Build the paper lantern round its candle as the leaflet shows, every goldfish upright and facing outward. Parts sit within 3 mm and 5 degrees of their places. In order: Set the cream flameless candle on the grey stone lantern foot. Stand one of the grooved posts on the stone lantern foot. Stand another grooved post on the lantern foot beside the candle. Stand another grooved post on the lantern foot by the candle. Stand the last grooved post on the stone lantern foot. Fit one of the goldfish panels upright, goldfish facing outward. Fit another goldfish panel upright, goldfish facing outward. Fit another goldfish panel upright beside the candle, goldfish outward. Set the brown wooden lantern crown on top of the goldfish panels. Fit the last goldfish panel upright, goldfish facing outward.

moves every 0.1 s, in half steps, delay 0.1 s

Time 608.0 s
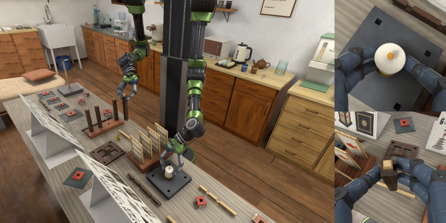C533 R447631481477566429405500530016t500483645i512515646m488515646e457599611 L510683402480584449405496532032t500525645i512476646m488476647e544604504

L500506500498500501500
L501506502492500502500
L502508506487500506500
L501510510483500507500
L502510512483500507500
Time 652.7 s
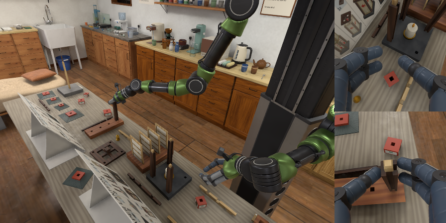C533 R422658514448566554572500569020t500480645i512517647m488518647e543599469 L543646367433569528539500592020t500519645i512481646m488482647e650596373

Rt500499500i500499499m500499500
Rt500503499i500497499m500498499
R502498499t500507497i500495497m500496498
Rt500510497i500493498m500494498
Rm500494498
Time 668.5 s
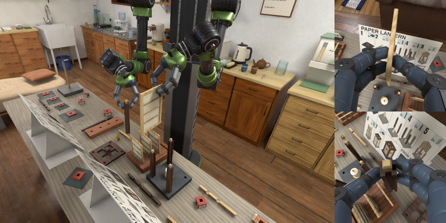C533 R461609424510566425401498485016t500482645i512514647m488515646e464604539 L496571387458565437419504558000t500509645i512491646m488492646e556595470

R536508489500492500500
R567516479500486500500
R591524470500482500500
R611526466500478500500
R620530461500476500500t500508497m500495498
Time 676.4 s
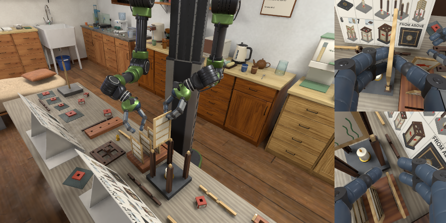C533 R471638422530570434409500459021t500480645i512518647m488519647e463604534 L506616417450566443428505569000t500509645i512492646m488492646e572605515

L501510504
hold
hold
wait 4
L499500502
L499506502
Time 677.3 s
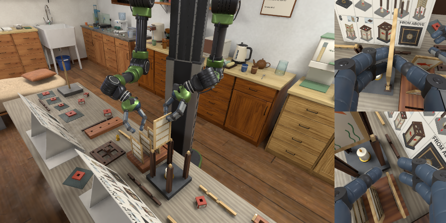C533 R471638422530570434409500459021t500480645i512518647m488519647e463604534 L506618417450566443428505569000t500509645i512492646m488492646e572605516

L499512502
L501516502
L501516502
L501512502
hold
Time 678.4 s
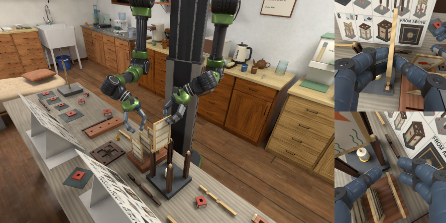C533 R471638422530570434409500459021t500480645i512518647m488519647e463604534 L506622417450566443428505569000t500509645i512492646m488492646e572605516

L501562502
L502576501
L502586501
L501594502
L501598502
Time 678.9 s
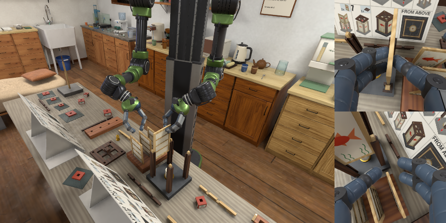C533 R471638422530570434409500459021t500480645i512518647m488519647e463604534 L506637417450566443428505569000t500509645i512492646m488492646e573605519

L501598504
L501594504
L501582504
L501566502
L501548502
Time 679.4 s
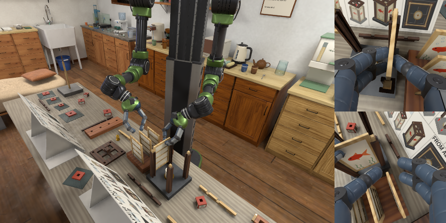C533 R471638422530570434409500459021t500480645i512518647m488519647e463604534 L506654417450565443428505569000t500509645i512492646m488492646e573605518

L501534502
L501520502
hold
hold
hold
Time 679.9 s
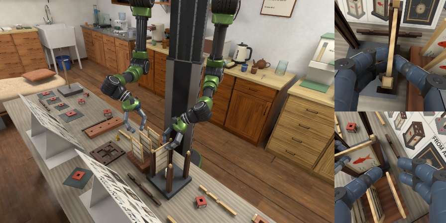C533 R471638422530569434409500459021t500480645i512518647m488519647e463604534 L506659417450565443428505569000t500509645i512492646m488492646e573605517

Lt500488495i500510496m500512495
Lt500496498i500504498m500504498
Lt500501500i500499500m500499500
Lt500502500i500498500m500498500
Lt500503500i500497500m500497500
Lt500504500i500496500m500496500
L501498502t500507500i500492500m500492500
Li500494500
hold
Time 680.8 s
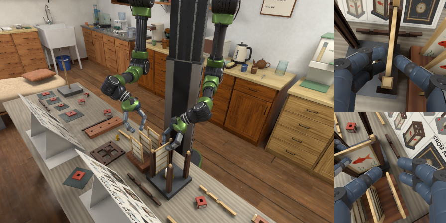C533 R471638422530570434409500459021t500480645i512518647m488519647e463604534 L506659417450566443428505569012t500515645i512486646m488486646e573605517

Lt500502500i500498501
L501496502
L501480502
L501460502
L504432507
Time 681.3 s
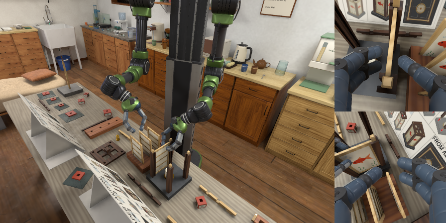C533 R471638422530570434409500459021t500480645i512518647m488519647e463604534 L506658417450566443428505569021t500519645i512482647m488482647e573605518

L510412512500498500500
L527402519500492500500
L542406521502484499500
L552432513502472501500
L556460498502462501500
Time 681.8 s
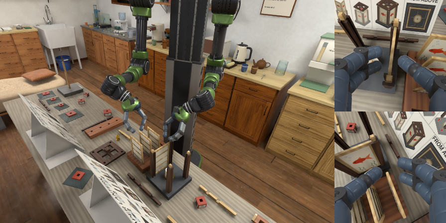C533 R471638422530569434409500459021t500480645i512518647m488519647e463604534 L509644419452566442426505567021t500519645i512482647m488482647e574604523

L557484487502456501500
L557494480502452501500
L556498479501450502500
L556498479501450502500
L556498479501450502500
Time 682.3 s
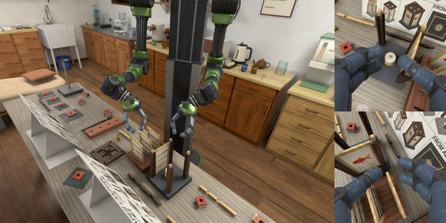C533 R471638422530570434409500459021t500480645i512518647m488519647e463604534 L521639416472567431409503540021t500519645i512482647m488482647e576602532

L556498477502450501500
L556498477502450499500
L556496477502450499500
L556496477500450500500
L556496477501450502500
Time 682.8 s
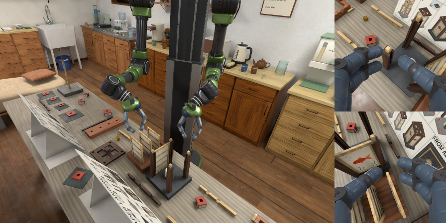C533 R471638422530569434409500459021t500480645i512518647m488519647e463604534 L532639412493568427401502511021t500519645i512482647m488482647e577602534

L556498477501450502500
L556498477501450502500
L556498477501450502500
L551498476501454502500
L544496480501460502500
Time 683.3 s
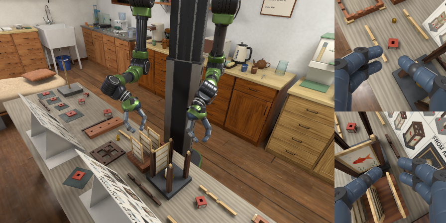C533 R471638422530569434409500459021t500480645i512518647m488519647e463604534 L544639406519569430403501475021t500519645i512482647m488482647e577602532

L533496486501470502500
L520496492500480500500
hold
hold
hold
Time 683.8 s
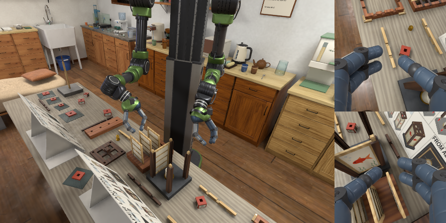C533 R471638422530570434409500459021t500480645i512518647m488519647e463604534 L550638404530570435409500459021t500519645i512482647m488482647e577603530

hold
hold
hold
hold
L502500501
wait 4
B500498501
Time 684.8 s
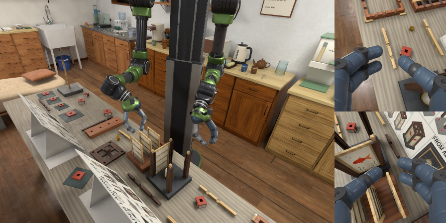C533 R471638422530570434409500459021t500480645i512518647m488519647e463604534 L550638404530569435409500459021t500519645i512482647m488482647e577603530

B499492503
B498482506
L497498505 B496472509
B495462511
B494454514
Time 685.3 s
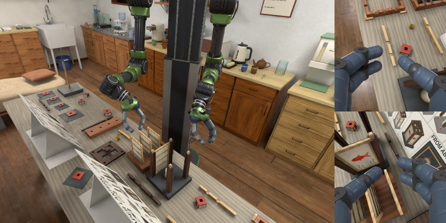C533 R467638424531570435410500457021t500480645i512518647m488519647e454604537 L547639408531570435410500457021t500519645i512482647m488482647e568603536

B493446516
B493441519
B492436520
B492432522
B492430522
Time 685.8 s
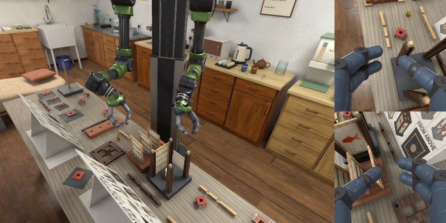C533 R450638433534570437412500452021t500480645i512518647m488519647e433604544 L530639421535569437412500452021t500519645i512482647m488482647e547603549

B492429522
B492430522
B492432521
B493436520
B493441518
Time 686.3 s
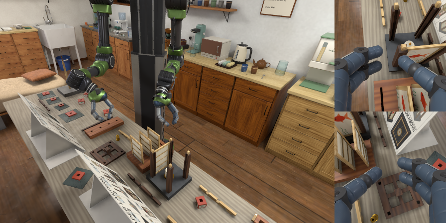C533 R427638443539569440416500445021t500480645i512518647m488519647e401604553 L507638438540569440416500445021t500519645i512482647m488482647e515603566

B493448517
B494455515
B495463512
B497472509
B498482505
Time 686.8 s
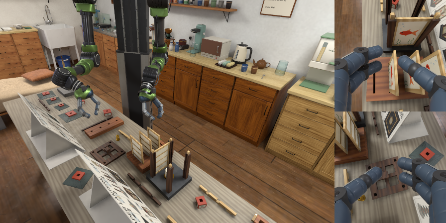C533 R409638450543569442420500441021t500480645i512518647m488519647e378604557 L490638449543569442420500441021t500519645i512482647m488482647e491603577

B499492502
hold
hold
hold
hold
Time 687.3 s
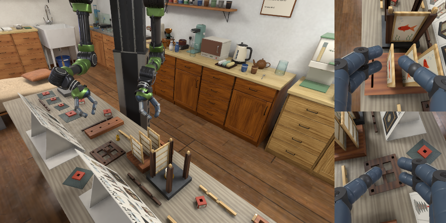C533 R407638450543570443420500440021t500480645i512518647m488519647e374604558 L488639450543570443420500440021t500519645i512482647m488482647e486603579

hold
hold
hold
hold
hold
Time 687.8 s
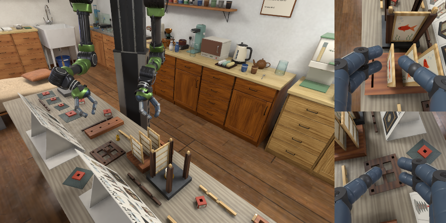C533 R406638451543569442420500440021t500480645i512518647m488519647e374604558 L487639450543569443420500440021t500519645i512482647m488482647e486603579

L486500510501496498500
L470500518502490493500
L449510526503484489500
L444522528502480487500
L455536522503482489500
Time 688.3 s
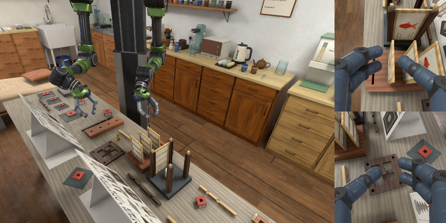C533 R407638451543570442420500440021t500480645i512518647m488519647e374604558 L484639452548569445423503437021t500519645i512482647m488482647e488603579

L472542513501486491500
L490534507
L497520503
hold
hold
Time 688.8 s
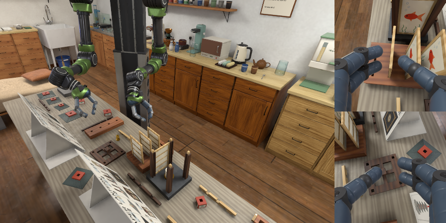C533 R407638450543570442420500440021t500480645i512518647m488519647e374604558 L479646455556567451429508430021t500519645i512482647m488482647e491603575

hold
L504514499500498500500
L506532494
L514552490
L517564486
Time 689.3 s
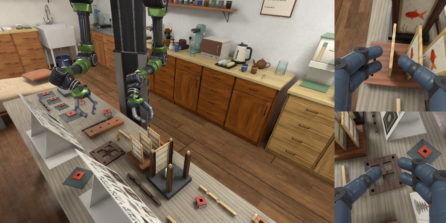C533 R407638451543569442420500440021t500480645i512518647m488519647e374604558 L480650454557567451430508430021t500519645i512482647m488482647e490603574

L519564486
L517558486
L515548487
L514540490
L511528495
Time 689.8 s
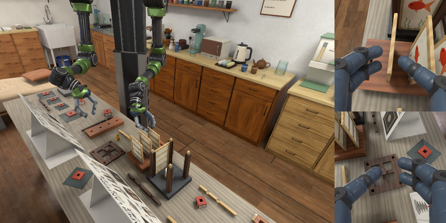C533 R407638451543570442420500440021t500480645i512518647m488519647e374604558 L483661451557566451430509429021t500519645i512482647m488482647e488604571

hold
hold
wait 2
Lt500496500i500506500m500505500
hold
Lt500496500i500506500m500505500
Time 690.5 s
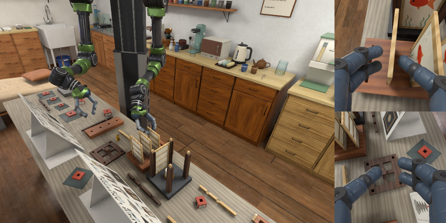C533 R407638451543569442420500440021t500480645i512518647m488519647e374604558 L484663450557567451430508430017t500518645i512484647m488484647e488604571

Lt500496500i500506500m500505500
Lt500496500i500506500m500505500
Lt500496500i500506500m500505500
Lt500496500i500506499m500505500
Lt500501500i500501499m500505500
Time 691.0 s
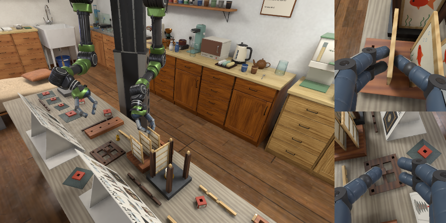C533 R407638451543570442420500440021t500480645i512518647m488519647e374604558 L484663450557567451430508430005t500513645i512491647m488490647e488604571

Lt500497499i500504498m500502499
Lt500489495i500509496m500506496
Lt500482491i500514494m500511494
Lt500481490i500515493m500513493
Lm500513494
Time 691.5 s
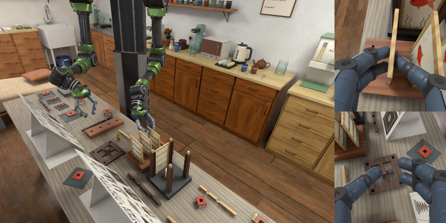C533 R407638451543570442420500440021t500480645i512518647m488519647e374604558 L484663450557567451430508430000t500510644i512493647m488493646e488604571

Lt500483492
Li500516493
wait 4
L498498501
hold
hold
hold
L499480502
L499464502
L498448501
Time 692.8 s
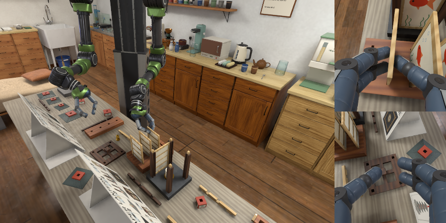C533 R407638451543570442420500440021t500480645i512518647m488519647e374604558 L483662450557566451430508429000t500510644i512493647m488493646e488604571

L498438501
L498422501
L498406501
L498388501500508500500
R502498501 L498372501498518501500
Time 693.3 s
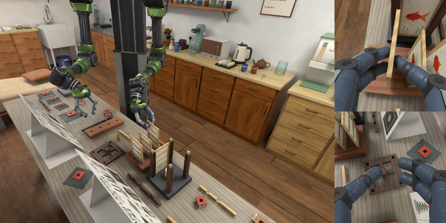C533 R407638451543569442420500440021t500480645i512518647m488519647e374604558 L483650450556567451429508430000t500510644i512493647m488493646e488604572

R519498500 L494364495498528501500
R544498499 L487362485498536501500
R579500497498498499500 L471372467498542501500
R609500494497498497500 L458384450498546501500
R632500493496496495500 L447396435499548502500
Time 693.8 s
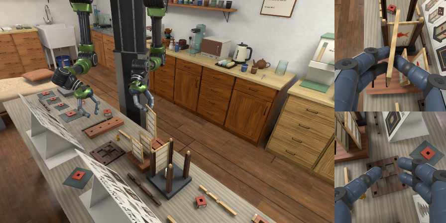C533 R412638450543569442420500440021t500480645i512518647m488519647e375604558 L481625448547567442418507443000t500510644i512493647m488493646e487604573

R642500492494496495500 L441404430499550502500
R648500492494496495500 L440406426499550502500
R648500492494496495500 L438408427499550502500
R649500494 L438408427501550502500
R648500492496498495500 L438408427501550502500
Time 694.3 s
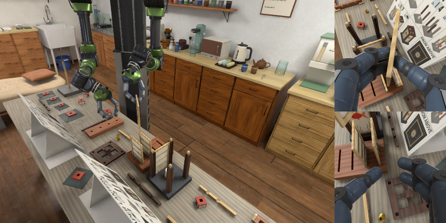C533 R439639448546567442422500438021t500480645i512518647m488519647e379603554 L470606434525566429404506472000t500510644i512493647m488493646e484605555

R644508493496496495500 L438408427501550502500
R632518493496496495500 L440408426499550502500
R597534497 L440410428499548502500
R561544500497498497500 L442414432501546502500
R528538502 L449424442501540502500
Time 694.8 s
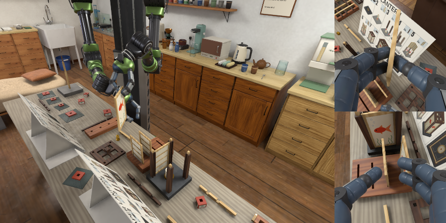C533 R465641446549564441423501437021t500480645i512518647m488519647e388600546 L457589419500567425400505505000t500510644i512493647m488493646e482601530

L459440456501532502500
L475462474
hold
hold
hold
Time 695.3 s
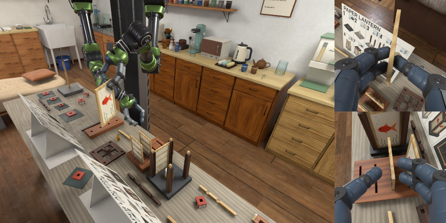C533 R469646446550563441423501436021t500480645i512518647m488519647e389599545 L450579410484567427403504525000t500510644i512493647m488493646e481594514

L499496502
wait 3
L497498503
hold
L497498503
hold
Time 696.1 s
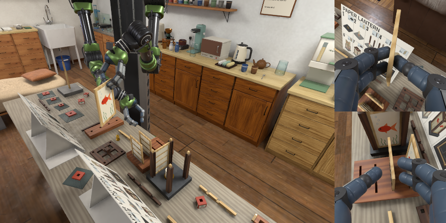C533 R469646446550563441423501436021t500480645i512518647m488519647e389599545 L450578410484567427403504525000t500510644i512493647m488493646e481594514

hold
R501514498
R504530493
R510550484
R513562481499500498500
R515562481
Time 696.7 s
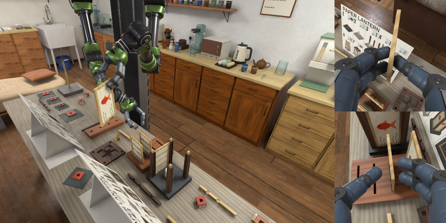C533 R470651445550563441423501436021t500480645i512518647m488519647e390599543 L449578410484567427403504525000t500510644i512493647m488493646e481594514

R514556483
R512546484
R511538488
R506526492
hold
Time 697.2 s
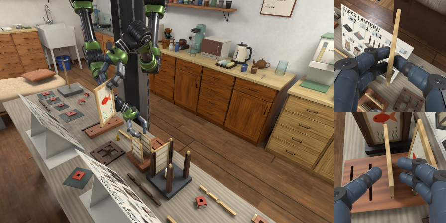C533 R473662441550563441423501436021t500480645i512518647m488519647e394595535 L450578410484567427403504525000t500510644i512493647m488493646e481594514

hold
hold
R499498502
Rt500505500i500494500m500495500
hold
Rt500505500i500494500m500495500
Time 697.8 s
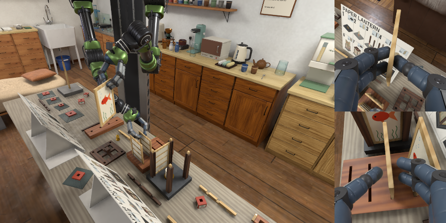C533 R473663441550563441423501436017t500482645i512516647m488517647e395593533 L449578410484567427403504525000t500510644i512493647m488493646e481594514

Rt500505500i500494500m500495500
Rt500505500i500494500m500495500
Rt500505500i500494499m500495500
Rt500505500i500494499m500495500
Rt500499500i500499499m500495500
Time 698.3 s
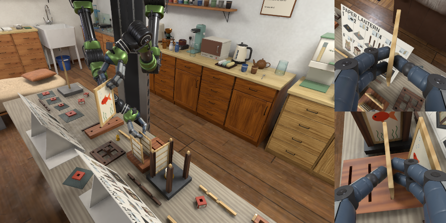C533 R473663441550563441423501436004t500489646i512509647m488510647e395593533 L450578410484567427403504525000t500510644i512493647m488493646e481594514

Rt500502499i500498499m500499499
Rt500509496i500492497m500495497
Rt500517492i500488495m500490495
Rt500521489i500484492m500486493
Rt500519490i500484492
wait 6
R497480503 L485508511500508500500
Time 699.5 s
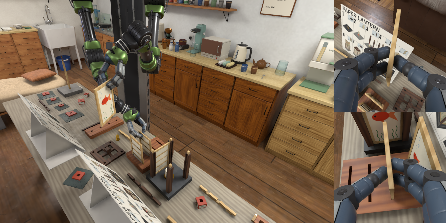C533 R473663441550563441423501436000t500491645i512508647m488508646e395593533 L450578410484567427403504525000t500510644i512493647m488493646e481594514

R496464501 L468520518498514501500
R496446501 L440540531498526499500
R494436502 L421554541498534499500
R492422502 L405568550498542499500
R483412507500502500500 L397572554498546501500
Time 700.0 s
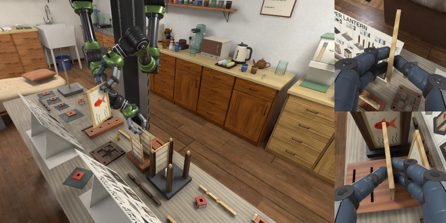C533 R473654441550563441423501436000t500491645i512508647m488508646e393596537 L439586415473566430409505540000t500510644i512493647m488493646e479596518

R458420526500506500500 L396576555498548501500
R428438551499512502500 L401570551497546503500
R403454572499516502500 L415560545498540501500
R391462582498518501500 L434546537498532501500
R386466585498520501500 L457528524
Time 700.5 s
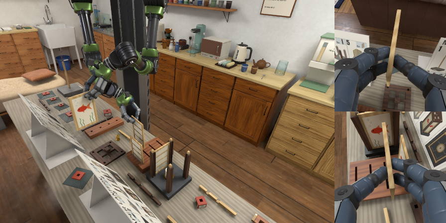C533 R460642449545563437419500442000t500491645i512508647m488508646e384602553 L420599424453565440424505565000t500510644i512493647m488493646e476598523

R386468585498520501500 L477514513
R386468585499520502500
R387468583499520502500
R387470583499520502500
R388470585498520501500 Lt500484492i500516491
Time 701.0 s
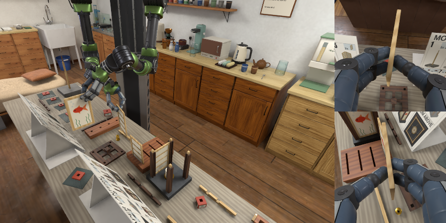C533 R439636463537563432412499452000t500491645i512508647m488508646e375605572 L417601425451565442427505568000t500510644i512493647m488493646e476598523

R388470585498520501500
R388470585499520502500
R388470585499520502500
R387470583499520502500
R387470583499520502500
